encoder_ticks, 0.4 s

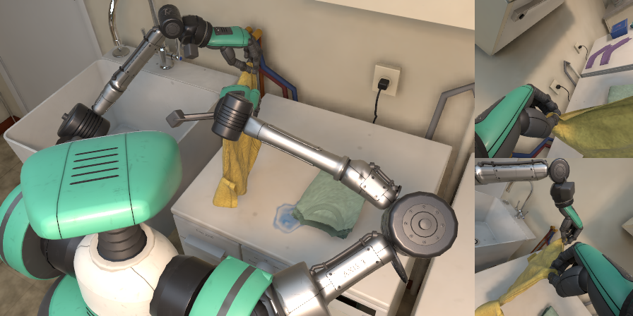R joints 119 42 -74 128 -107 77 -117, 416 11 1176, 27 15 -95, 83 46 31, 0, tips 16 48 121, 19 61 126, 4 55 124, -12 53 122, -28 55 109. L joints 86 33 -42 89 77 -76 -1, 596 75 1174, 21 -22 -95, -64 70 -30, 0, tips 15 -49 120, 22 -56 125, 3 -57 125, -12 -52 121, -27 -54 109. Torso joints 232. Base. Camera -197 -417 1831, 57 40 -71, 50 -86 -9
3401,2526,1207,3503,826,2920,721,0,16,48,121,19,61,126,4,55,124,-12,53,122,-28,55,109,3030,2427,1573,3061,2927,1182,2037,0,15,-49,120,22,-56,125,3,-57,125,-12,-52,121,-27,-54,109,232,0,0,2048

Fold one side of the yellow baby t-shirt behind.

3415,2543,1240,3489,858,2911,683,0,19,69,109,20,40,117,5,49,121,-12,53,122,-27,54,109,3058,2441,1573,3071,2928,1190,2071,0,19,-69,109,20,-41,118,4,-49,121,-12,-52,121,-27,-54,109,232,0,0,2048
